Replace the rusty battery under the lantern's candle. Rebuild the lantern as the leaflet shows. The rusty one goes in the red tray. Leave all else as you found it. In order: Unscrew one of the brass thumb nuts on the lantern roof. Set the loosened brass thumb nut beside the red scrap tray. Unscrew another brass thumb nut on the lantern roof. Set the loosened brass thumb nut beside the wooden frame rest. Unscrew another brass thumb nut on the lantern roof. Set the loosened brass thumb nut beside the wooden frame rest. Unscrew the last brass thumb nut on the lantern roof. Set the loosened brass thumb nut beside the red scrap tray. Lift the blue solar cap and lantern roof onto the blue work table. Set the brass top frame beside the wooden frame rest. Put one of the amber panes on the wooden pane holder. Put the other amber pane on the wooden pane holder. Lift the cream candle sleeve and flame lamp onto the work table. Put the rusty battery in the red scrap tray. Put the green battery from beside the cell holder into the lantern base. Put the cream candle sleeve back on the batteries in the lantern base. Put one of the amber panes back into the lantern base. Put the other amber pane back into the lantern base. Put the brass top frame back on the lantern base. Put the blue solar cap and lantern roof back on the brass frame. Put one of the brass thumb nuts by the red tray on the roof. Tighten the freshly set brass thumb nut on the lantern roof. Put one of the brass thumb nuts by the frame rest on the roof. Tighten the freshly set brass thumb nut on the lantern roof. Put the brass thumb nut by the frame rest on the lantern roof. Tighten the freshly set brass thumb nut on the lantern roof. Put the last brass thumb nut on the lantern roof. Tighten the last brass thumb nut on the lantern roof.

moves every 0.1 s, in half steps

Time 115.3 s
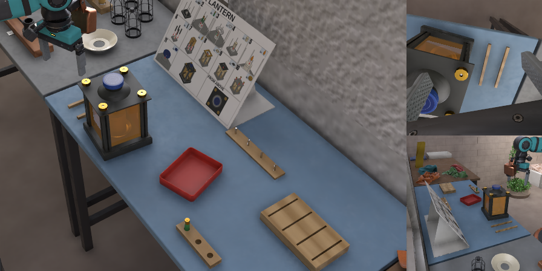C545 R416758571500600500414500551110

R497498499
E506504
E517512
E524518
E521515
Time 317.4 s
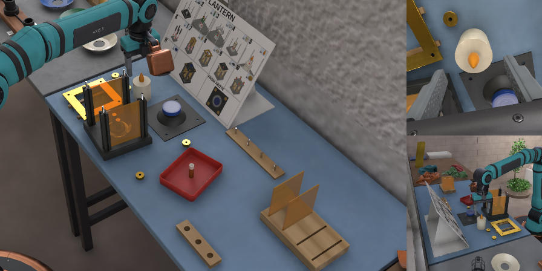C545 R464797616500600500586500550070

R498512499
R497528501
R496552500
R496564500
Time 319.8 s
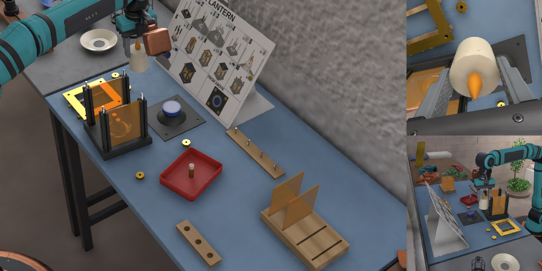C545 R461773611500600500586500550054

R481358445
R475380425
R468406404
R459442380
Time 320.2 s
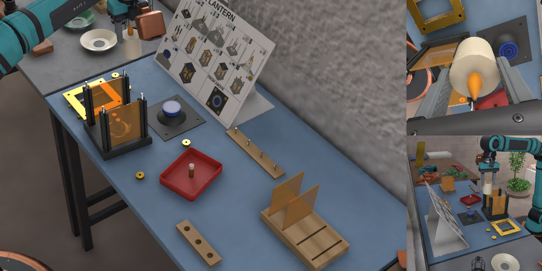C545 R458754599500600500586500551054

R455472368
R456510371
R461542386
R471580413
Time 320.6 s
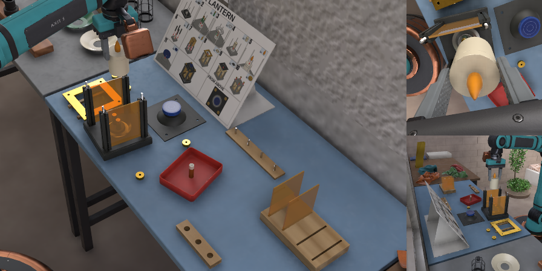C545 R451756578500600501586500551054

R478608436498502499500
R485622459
R489620472
R494596483
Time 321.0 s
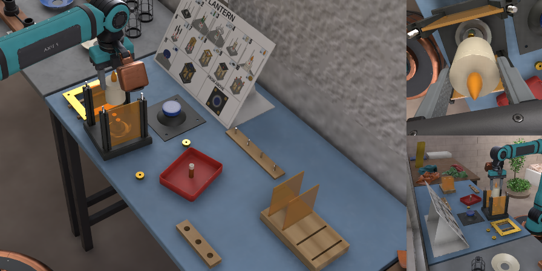C545 R448776571500600500586500550054

R494570490
R497538494
hold
hold
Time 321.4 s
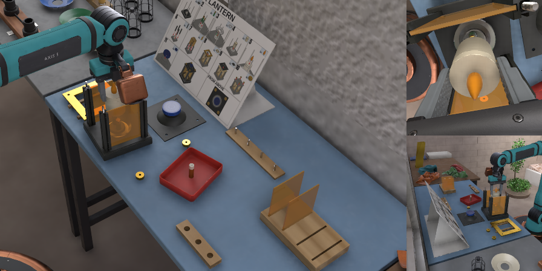C545 R448783570500600500586500550054

hold
R497516501
R497536501
R497562501
R497574498
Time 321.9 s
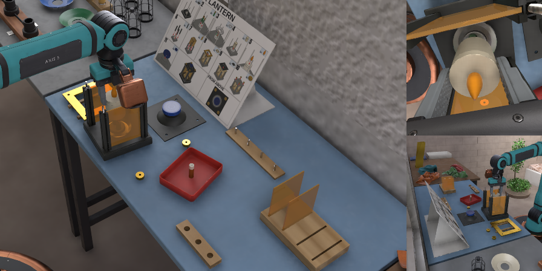C545 R448788571500600500586500550054

R497568498
R498554499
R498540499
R498532499
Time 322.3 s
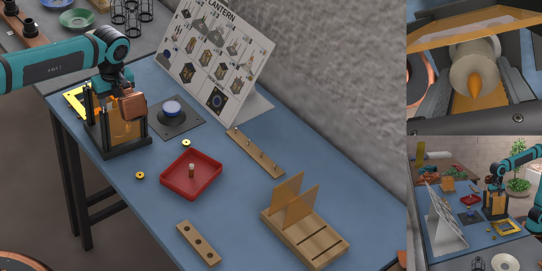C545 R448799571500600500586500550054

R497522498
R498510499
hold
hold
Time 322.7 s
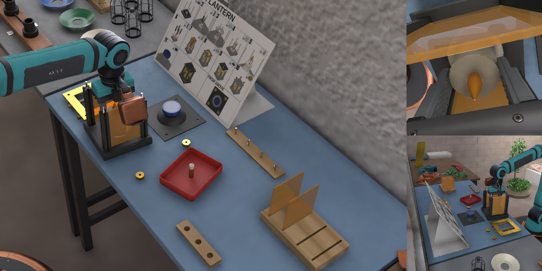C545 R448802571500600500586500550054

R498498499500500500515
hold
hold
hold
R498494499
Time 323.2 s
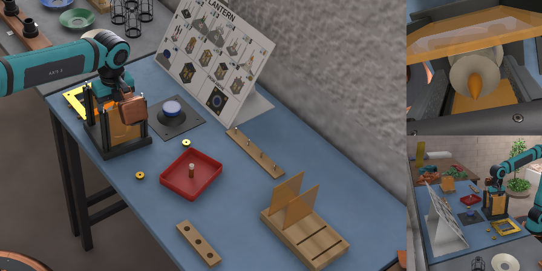C545 R448802571500600500586500550069

R498478499
R498456499
R498420499
R501392498
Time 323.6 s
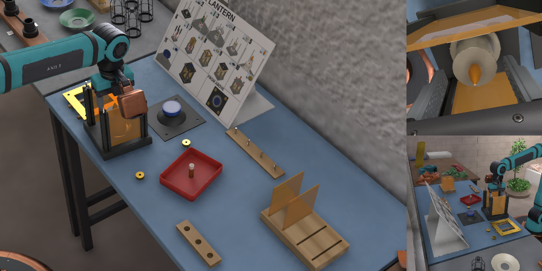C545 R448794571500600500586500550069

R509374492500496500500
R523374484500492500500
R548394470500484500500
R574418456500474500500
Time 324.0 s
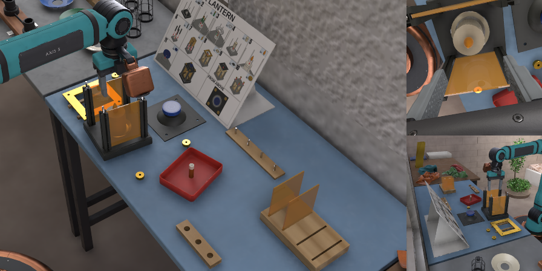C545 R453774568500600500584500555069

R602450437500464500500
R623476424500456500500
R636496416500452500500
R641506414500450500500
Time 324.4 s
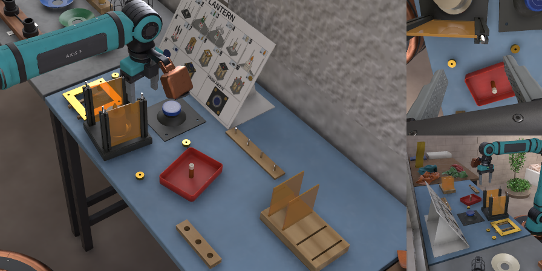C545 R473770556499600501567500574069

R642512414499448499500
R642516414499446498500
R643518414499444498500
R642520413499444498500
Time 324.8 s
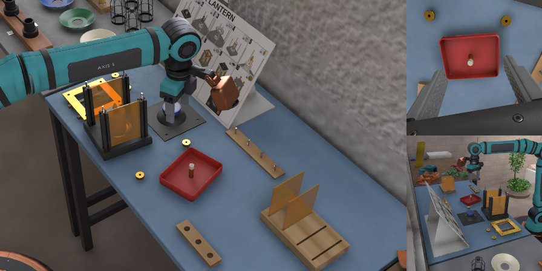C545 R496773542499600500541500591069

R640518414499444498500
R640520413499442498500
R641518414499440498500
R640520413500440498500
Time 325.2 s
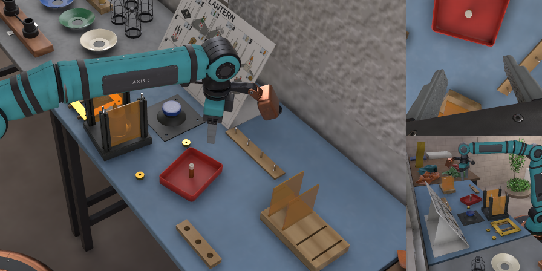C545 R520776528499600500509500600069

R642518414500438498500
R640520414500438498500
R640518414500436498500
R637518416500436498500
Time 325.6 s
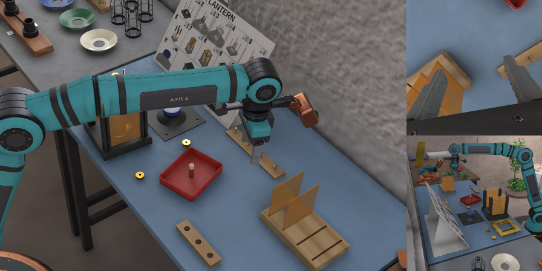C545 R541779516499600500477500597069

R629518421500440498500
R617518427501444498500
R593516442499456497500
R563512459498468499500
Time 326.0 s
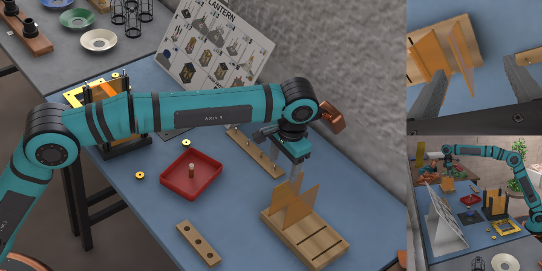C545 R563783503500600500445500583069

R534506476
hold
hold
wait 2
E500508
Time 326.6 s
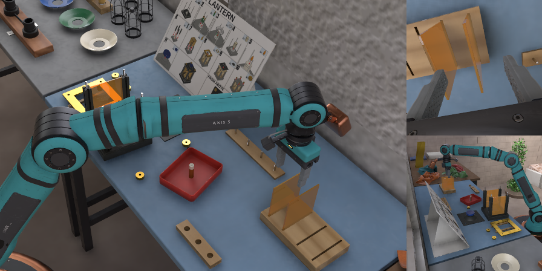C545 R566783501500600500441500581069

E500530
E500563
E500597
E500623
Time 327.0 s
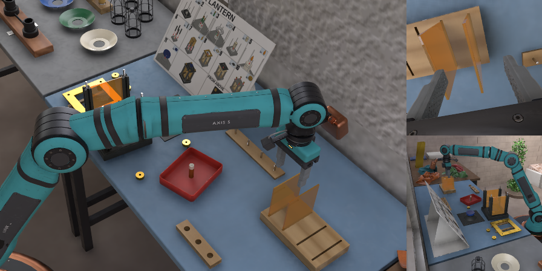C545 R566783501500600500441500581069

E500633
E500627
E500604
E500568
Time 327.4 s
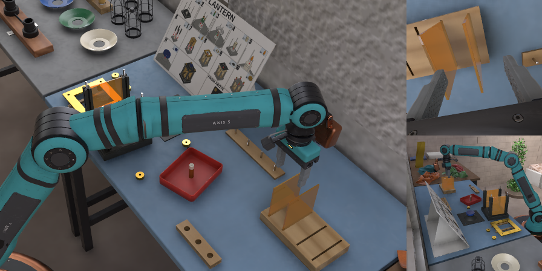C545 R566783501500600500441500581069

hold
hold
hold
hold
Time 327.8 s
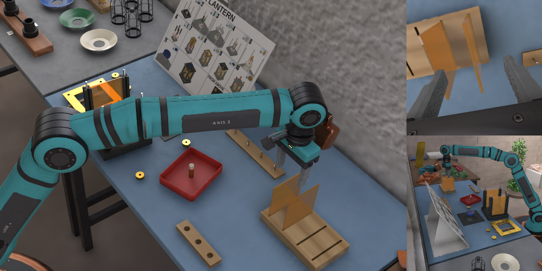C545 R566783501500600500441500581069

hold
hold
R497514500501498498460
R497532500501498498460
R497546498500500500465
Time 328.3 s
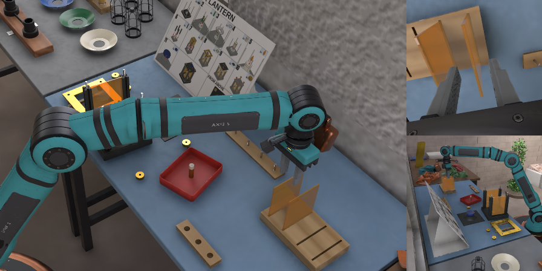C545 R566787501500600500440500580025

R497544498500500500500
R497530498
hold
hold
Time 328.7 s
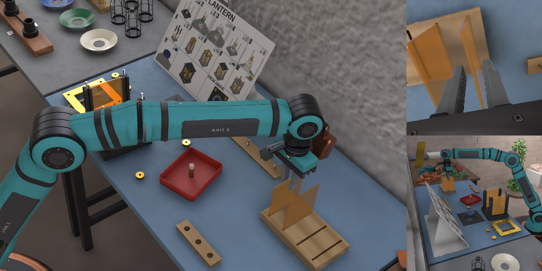C545 R566792501500600500440500580022

hold
R497496500500500500478
hold
hold
hold
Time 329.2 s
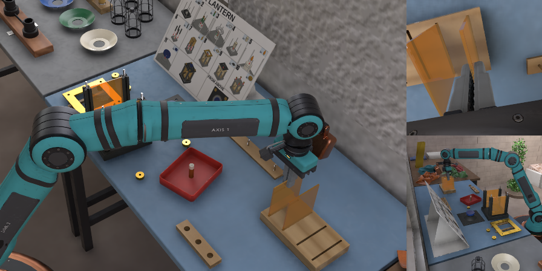C545 R566792501500600500440500580003

R498494499
R498478499
R497458500
R494430501
R488412506500498500500
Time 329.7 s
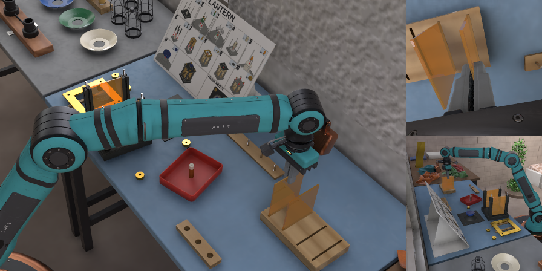C545 R566787501500600500440500580003

R467406521500490500500
R440410540500480500500
R409422564500470500500
R387432578500462500500
